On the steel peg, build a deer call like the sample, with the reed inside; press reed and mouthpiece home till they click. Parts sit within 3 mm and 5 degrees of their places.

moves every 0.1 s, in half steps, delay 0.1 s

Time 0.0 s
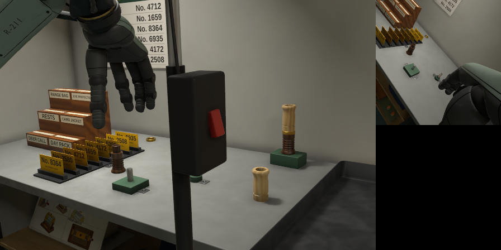C513 R470531419500600500527500596115t519487648i527625649m505626650r484626645e392512407

hold
B504500499
B514500497
B528500495
B540500493
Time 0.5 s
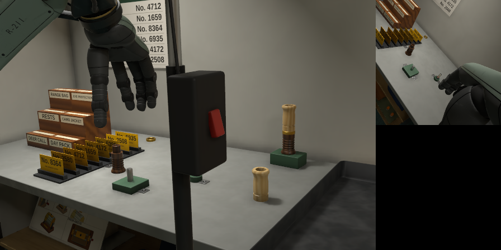C513 R471530421501600501527499596115t519487648i527625649m505626650r484626645e393512409

B548500491
B551499489
B550499489
B545500493
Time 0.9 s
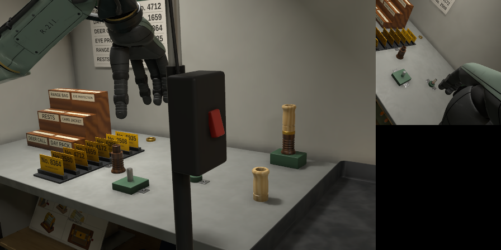C513 R478531438500600500530500595115t519487648i527625649m505626650r484626645e398512426

B536500495
B524500495
B510500497
hold
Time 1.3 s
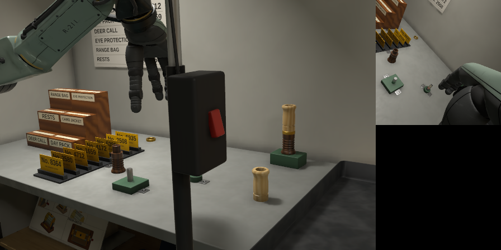C513 R482531449500600500532500595115t519487648i527625649m505626650r484626645e403512440

hold
hold
hold
hold
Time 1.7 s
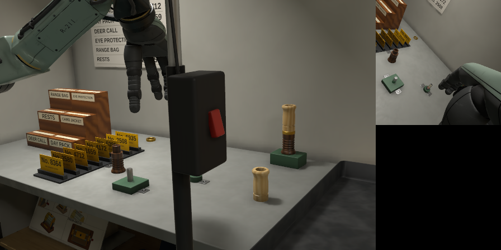C513 R482531447501600500532500595115t519487648i527625649m505626650r484626645e403512440

hold
hold
hold
R500506500e500508500
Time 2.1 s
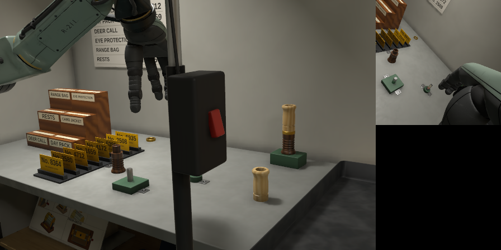C513 R482531448500600500532500595115t519487648i527625649m505626650r484626645e403512440

R500522503e500522500
R500536503e500536500
R500546500e499544501
R499554499e496546502
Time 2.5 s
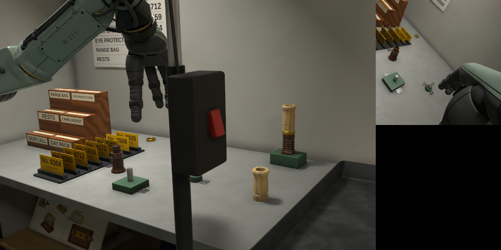C513 R482537448500600500532500595115t519487648i527625649m505626650r484626645e403516440

R499548499e497542500
R500540500e500540500
R500538500e500540500
R500538500e500540500
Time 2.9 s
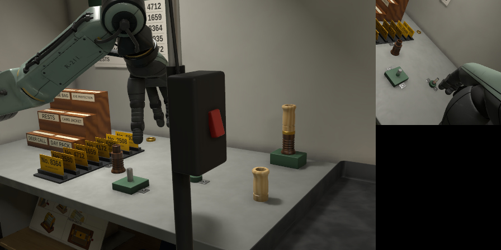C513 R482547448500600500532500595115t519487648i527625649m505626650r484626645e403526440

R500538500e500540500
R500538500e500540500
R499530501e503538500
R500516500e504526498
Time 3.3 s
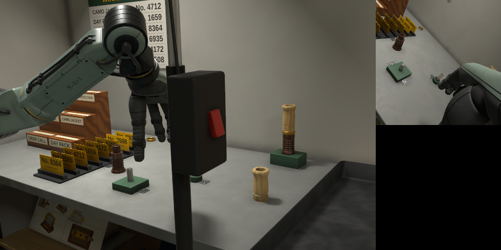C513 R482556448500600500532500595115t519487648i527625649m505626650r484626645e403535440

R500504500
hold
hold
hold
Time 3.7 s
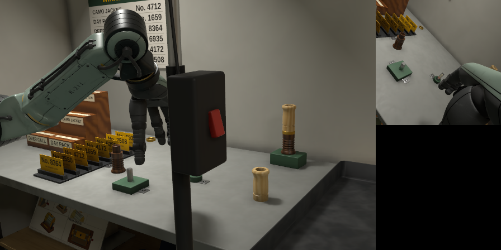C513 R482557448500600500532500595115t519487648i527625649m505626650r484626645e404538440

R499502504
R490504523500506500500t500503501i500496501m500496500r500496500
R478506545500512500500t500507501i500493501m500493500r500493500
R467510570500516500500t500510501i500491500m500490500r500490500
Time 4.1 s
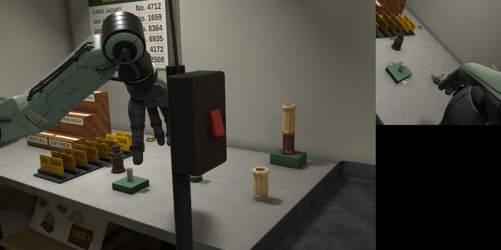C513 R480557451500600500535500594115t519489648i527622650m505623650r484623645e402539441

R460512586500520500500t500510500i500491500m500490500r500490500
R458514591500522500500t500510500i500491500m500490500r500490500
R458514591500522500500t500510500i500490500m500490500r500490500
R458514591503522500500t500511500i500490500m500489500r500490500
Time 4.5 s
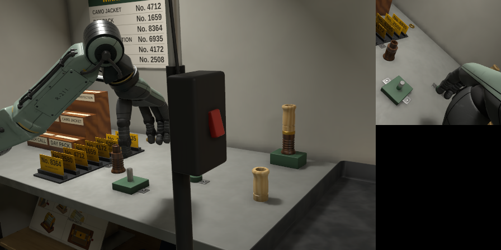C513 R472560470500600500549500587088t520502649i527609650m505610650r484610645e392548451

R458512591503522500500t500501500i500501500m500499500r500495500
R458512591500520500500t500511500i500495500m500497500r500495500
R459512593500520500500t500499500i500499500r500499500
R459512593503522500500t500502500i500496500m500495500r500497500
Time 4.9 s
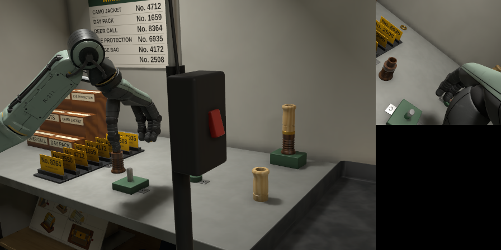C513 R463563490501600499563500578072t520512649i527603650m505604650r484602645e379555460

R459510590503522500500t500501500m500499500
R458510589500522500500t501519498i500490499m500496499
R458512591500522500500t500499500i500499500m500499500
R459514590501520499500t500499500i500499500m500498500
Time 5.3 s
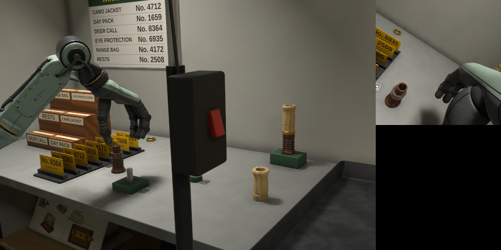C513 R454565510500600500575500566057t520521648i527596650m505599649r484600645e369559468

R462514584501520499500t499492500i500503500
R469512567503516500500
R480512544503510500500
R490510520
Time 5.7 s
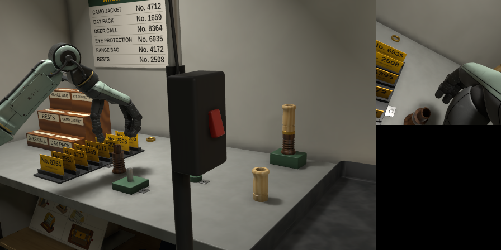C513 R446568527501600500584499555066t519514648i527599650m505599650r484600645e362560472

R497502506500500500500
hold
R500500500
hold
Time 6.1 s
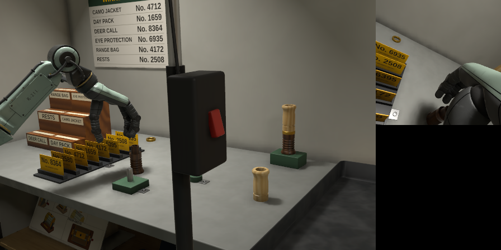C513 R446569529501600500584499554066t519513648i527599650m505599650r484600645e361560473

hold
R521486495500502500500
R545476492500506500500
R566482487500510500500
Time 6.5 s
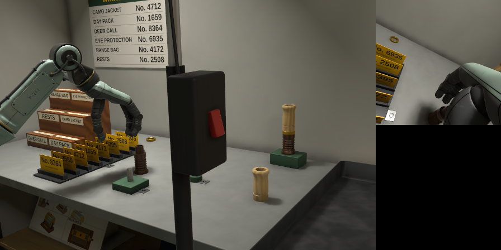C513 R449567528501600500585499553066t519513648i527599650m505599650r484600645e362560473

R574496483500512500500
R559510486500510500500
R536522492
R517518496
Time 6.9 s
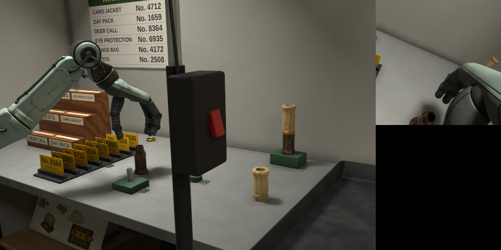C513 R462567525500600500588500547066t519513648i527599650m505599650r484600645e372557476

hold
hold
hold
R499514501500502500500t500503500i500498500m500498500r500498500
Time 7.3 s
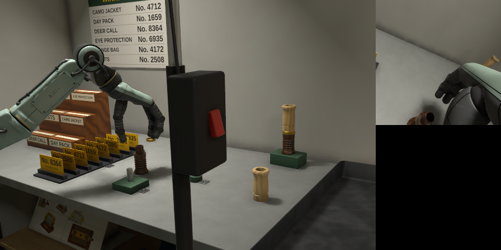C513 R463569525501600500588499547066t519513648i527599650m505599650r484600645e372557476

R500530503t500506500i500495500m500495500r500495500
R500544503i500495500r500495500
R500552500t500505500i500495500m500495500r500495500
R499546499t500504500i500495500m500495500r500495500
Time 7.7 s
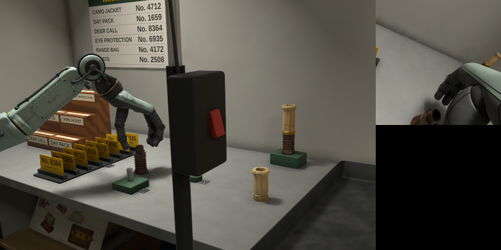C513 R463576525500600500589500546056t519518648i527594650m505594650r484595645e370558475

R499532499i500495500m500495500r500495500
R499518499t500503500i500495500m500495500r500495500
Rt500503500i500495500m500495500r500495500
Rt500504500i500495500m500495500r500495500
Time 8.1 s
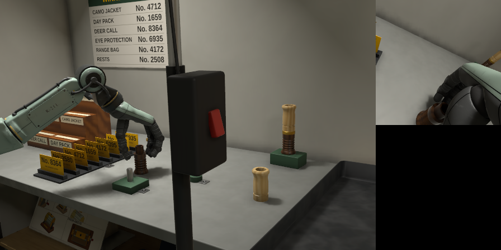C513 R463582525501600500589499546046t519522648i527588650m505587650r484589646e367559473

Rt500504500i500495500m500495500r500495500
Rt500504500i500495500m500495500r500495500
Rt500504500i500495500m500495500r500495500
Rt500504500i500495500m500495500r500495500
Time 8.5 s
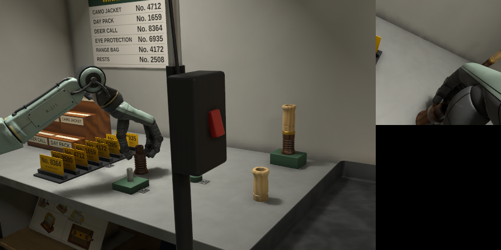C513 R463582525501600500589499546035t520527649i527581650m505581650r484582645e367559473

Rt500504500i500495500m500495500r500495500
Rt500504500i500495500m500495500r500495500
Rt500503500i500499500m500500499r500495500
Rt501510498i500496499m500499499
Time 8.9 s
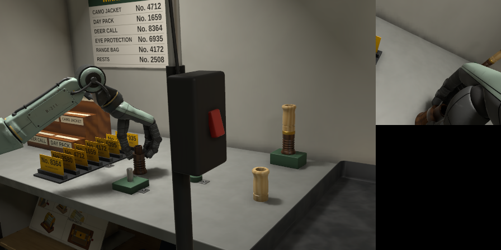C513 R463582525501600500589499546028t520529649i527577650m505576650r484576646e367559473

Rt501517496i500493497m500497498
Rt501517496i500490497m500495499
Rt501517496i500488497m500493498r500499500
R500498500r500498500
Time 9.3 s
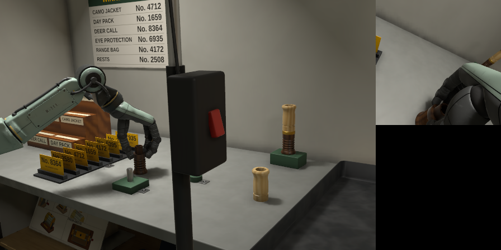C513 R463582525501600500589499546026t519532648i527577650m505577650r484573645e367559473

R501484499
R500468494
R497450473500506500500
R493440451500512500500
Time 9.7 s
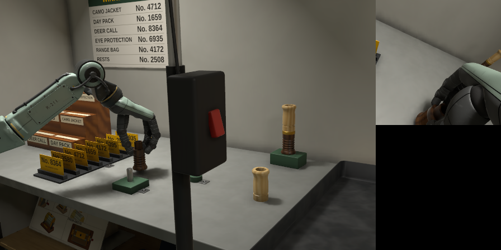C513 R463578524501600500589499545026t519532649i528576650m505576650r484571645e368559473

R494438432500516500500
R493446421500520500500
R490464413499518501500
R488484411499514501500
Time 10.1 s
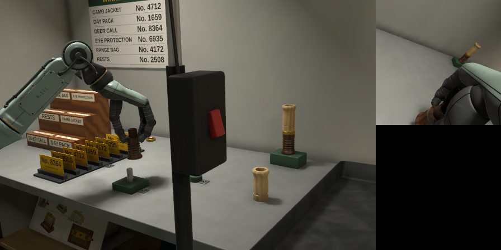C513 R462565509502600501594498533026t519532649i528576650m505576650r484571645e368559471

R491500430499510501500
R493510454499506501500
R496510478
Rt502518495
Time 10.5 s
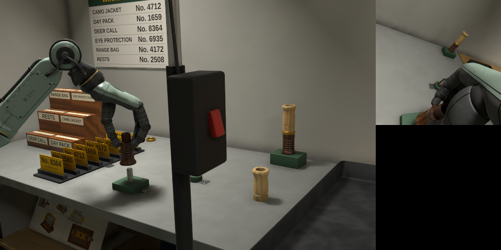C513 R460565495501600501596499527026t519532649i528576650m505576650r484571645e365560466

hold
hold
R504504501
R506508503501500499500
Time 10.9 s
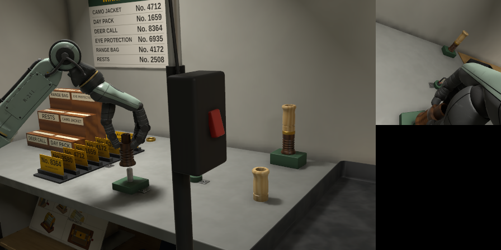C513 R460565495501600500596499527025t519532648i528577650m505577650r484571645e365560466

R504510501
R501512501
R500514500
R500516500
